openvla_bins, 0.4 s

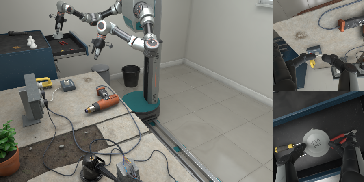R -742 -563 1887, -32 86 40, -26 -49 83, 62, tips 0 -44 144, 23 85 142, 0 36 146, -23 85 142. L -291 -227 1411, -33 87 36, 19 43 -88, 14, tips 0 17 129, 23 -102 129, 0 -15 131, -23 -102 129. Base. Camera 729, 0 -86 -50

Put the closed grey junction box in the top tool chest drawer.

104 172 154 128 128 128 95 128 128 128 128 128 128 128 128 128 128 128 128 128 128 128 128 128 128 30 128 128 128 128 128 128 128 128 128 128 128 128 128 128 128
